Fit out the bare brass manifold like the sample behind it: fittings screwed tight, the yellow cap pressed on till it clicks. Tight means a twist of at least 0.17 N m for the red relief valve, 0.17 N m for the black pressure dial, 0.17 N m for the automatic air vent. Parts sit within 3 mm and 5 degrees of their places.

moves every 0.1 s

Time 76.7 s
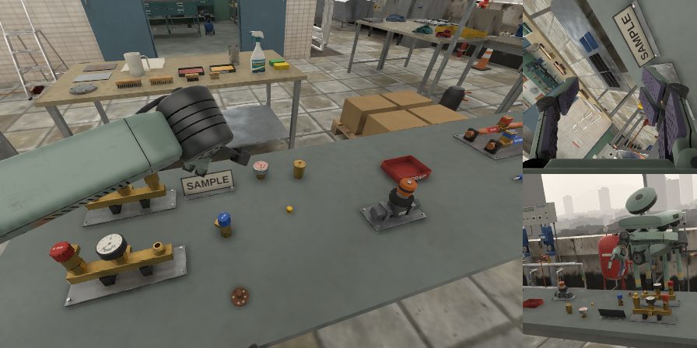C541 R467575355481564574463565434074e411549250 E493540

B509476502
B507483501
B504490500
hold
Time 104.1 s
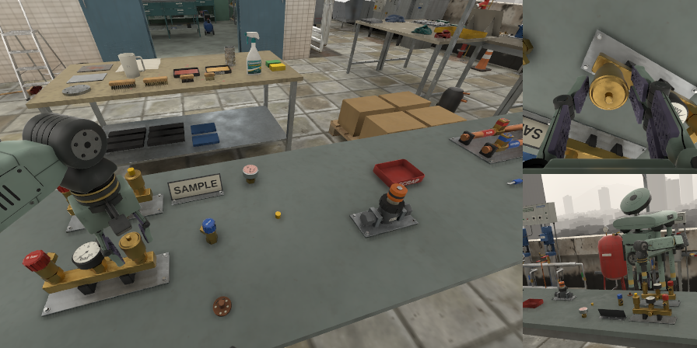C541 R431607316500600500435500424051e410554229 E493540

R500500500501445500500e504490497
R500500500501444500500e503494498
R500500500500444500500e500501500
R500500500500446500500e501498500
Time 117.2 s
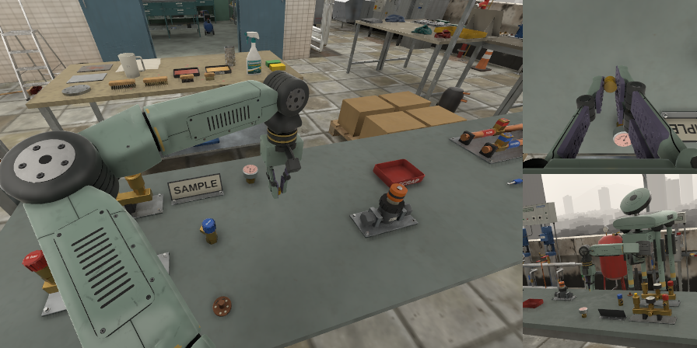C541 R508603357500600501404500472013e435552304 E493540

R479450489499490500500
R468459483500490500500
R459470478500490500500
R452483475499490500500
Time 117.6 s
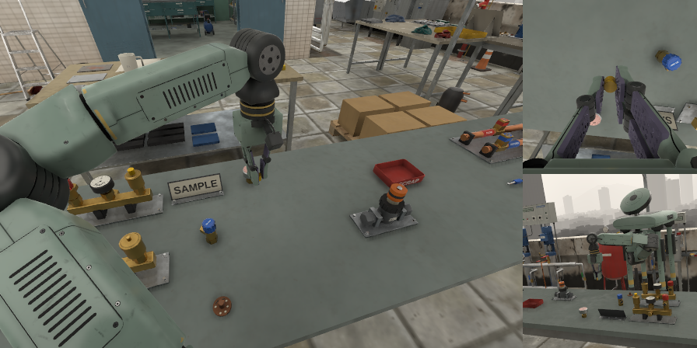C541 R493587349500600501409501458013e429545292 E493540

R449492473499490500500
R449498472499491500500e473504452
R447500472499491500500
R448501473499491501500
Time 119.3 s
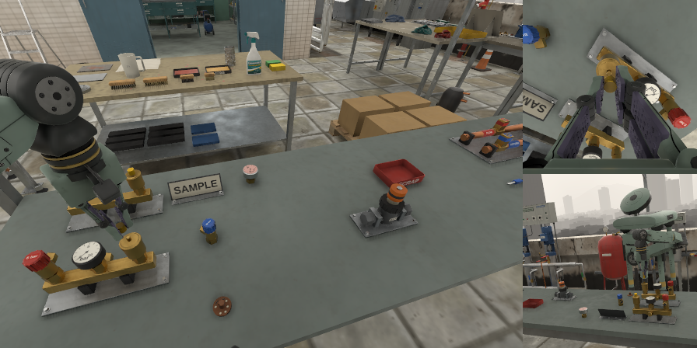C541 R431590316500600500437501423013e410553231 E493540

R501507500
R501513500
R501514501
R500511500
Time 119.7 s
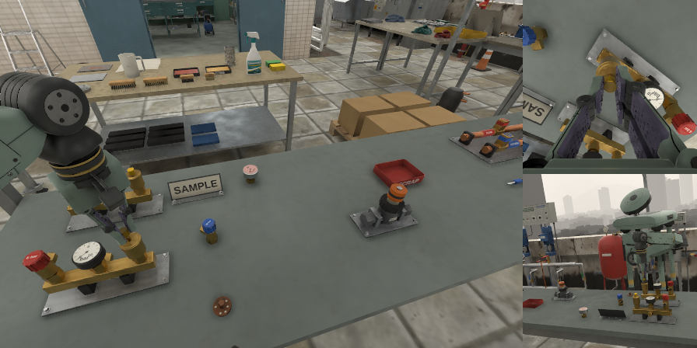C541 R432594316500600500437501423013e410555231 E493540

R500507500
R500505500
R500504500
R500504500
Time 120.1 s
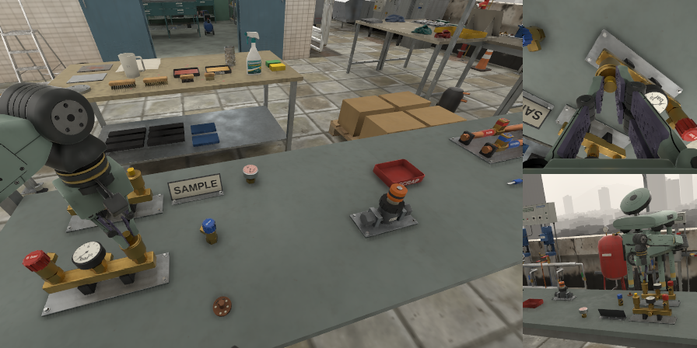C541 R432597316500600500437501423013e409556231 E493540

R500504500
R500504500
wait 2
R500504500
R500506500
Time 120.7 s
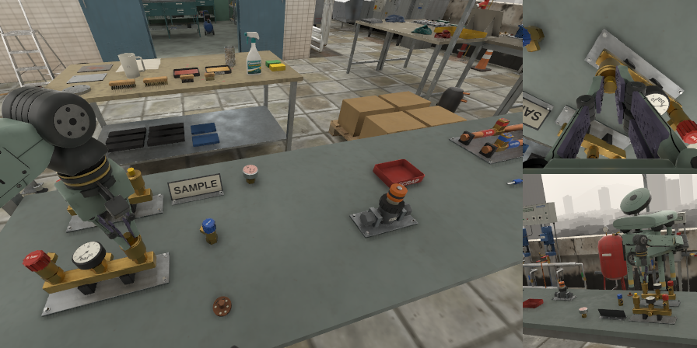C541 R432598316500600501437501423013e409557231 E493540

R500507500
R499509500499500500500
R499510500
R500512500
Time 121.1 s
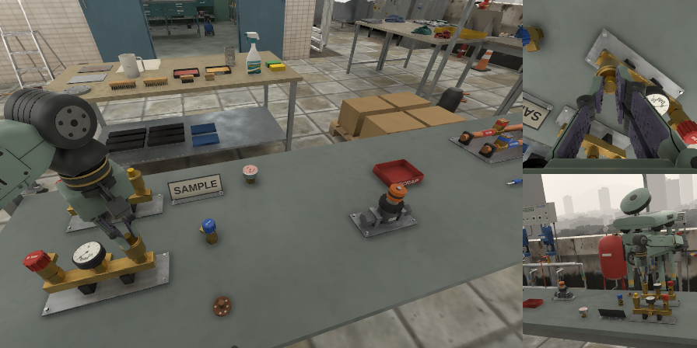C541 R432598317500600501437501423013e409557232 E493540

hold
hold
R500509500
R500507500
R500504500
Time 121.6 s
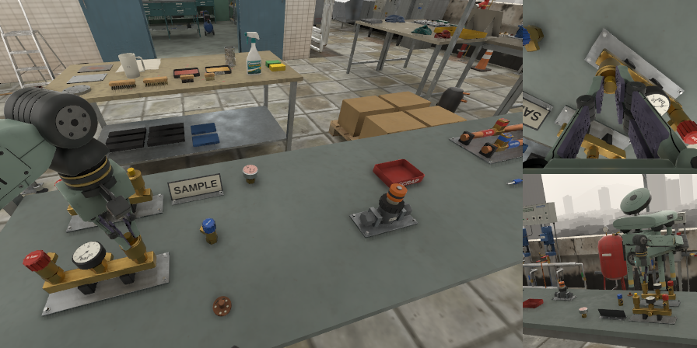C541 R432598317500600501437500423013e409557231 E493540

R500501500
R500500500
R500498500
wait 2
R500500500
hold
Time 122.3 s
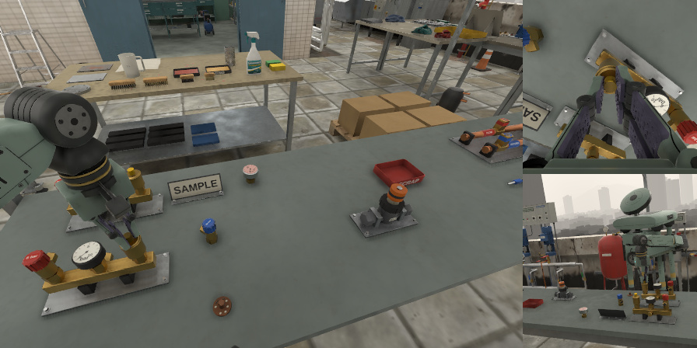C541 R432598316500600500437500423013e409557231 E493540

hold
hold
R500500500500500500525
hold
hold
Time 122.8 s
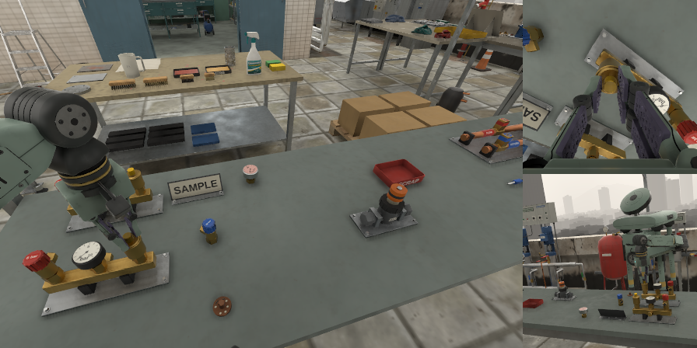C541 R432598316500600500437500423023e409557231 E493540

hold
hold
hold
hold
hold
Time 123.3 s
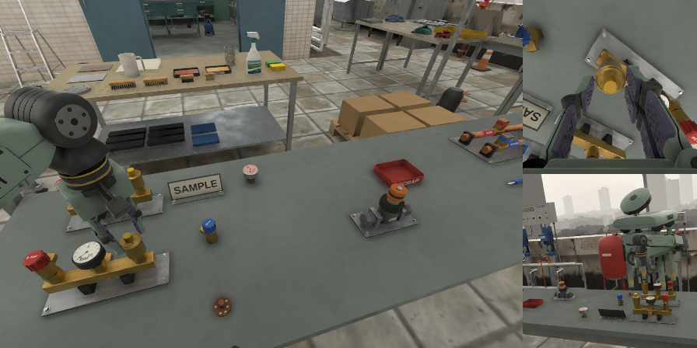C541 R432598316500600500437500423038e409557231 E493540

R500491500
R500480500
R502468502
R504461504500499500536
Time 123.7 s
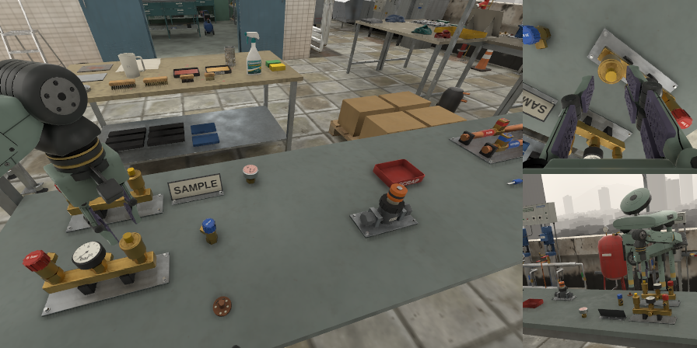C541 R432588317500600500437500422038e410553232 E493540

R510460509503496501500
R515465514508492502500
R521471521515485503500e505488503
R525475525521479503500e502496501
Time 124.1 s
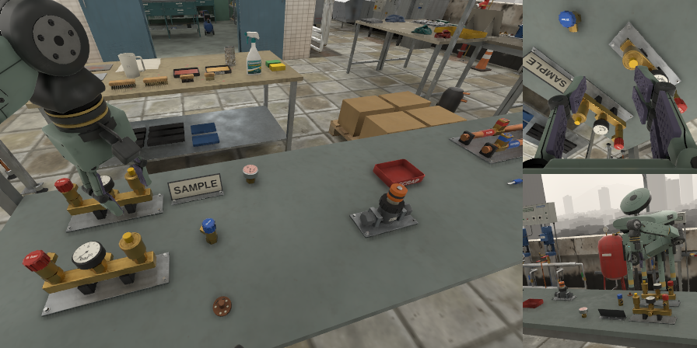C541 R440573324495599516451512414062e413545235 E493540

R528481528525476501500e502496497
R529487529526476499500e500500501
R530491530527477497500e497506507
R531493531528478495500e497505509
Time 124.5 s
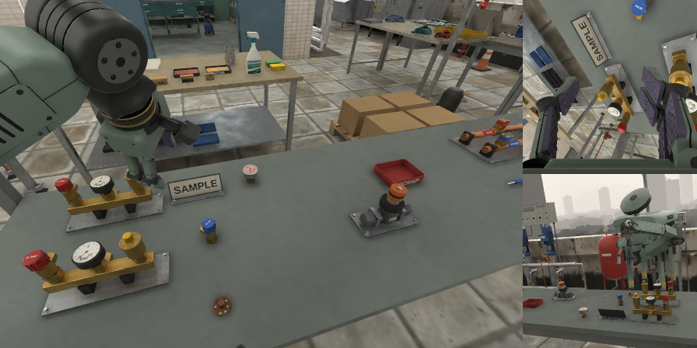C541 R453567337485586549483547413074e413545237 E493540

R529494528529479493500e495510514
R525495524527481492500e495509514
R519496519521487493500
R513498512513493496500
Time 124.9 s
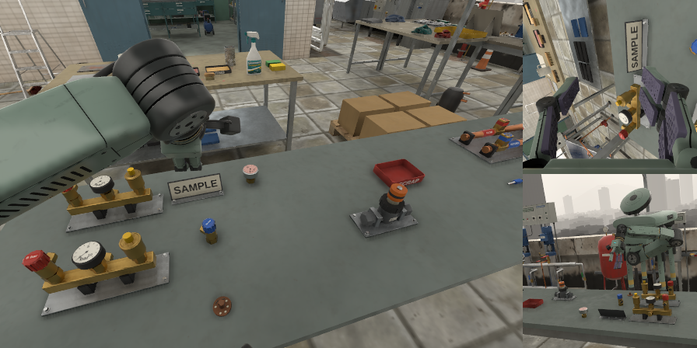C541 R463565346478567571508574433074e412547242 E493540

R507499506507497498500
hold
hold
hold
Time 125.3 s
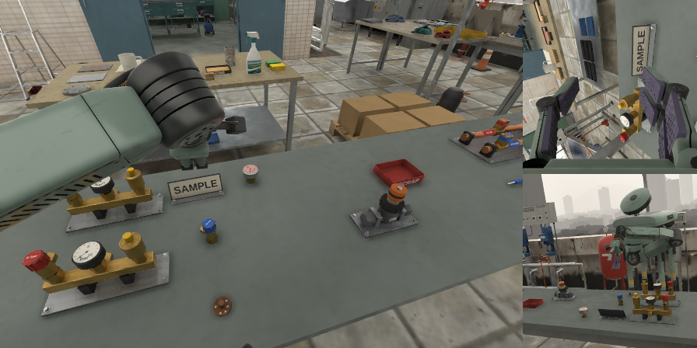C541 R464565347478564574510577436074e412546243 E493540

hold
hold
hold
hold
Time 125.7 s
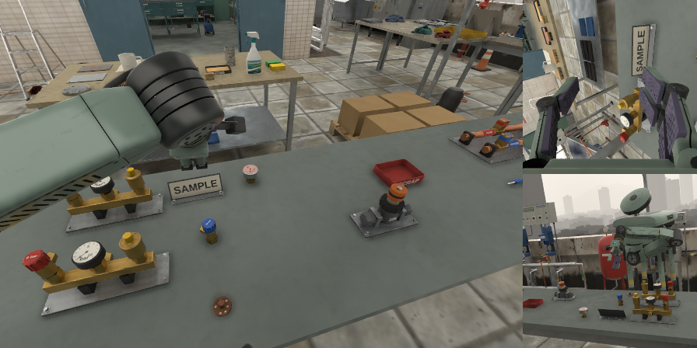C541 R464565347478564573510576436074e412546243 E493540

hold
hold
hold
hold
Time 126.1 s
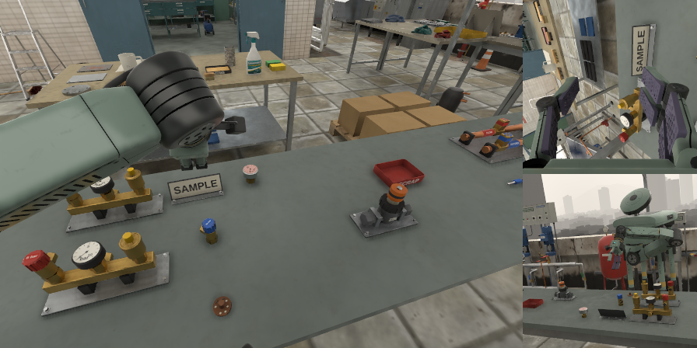C541 R464565347478564573510576436074e412546243 E493540

done
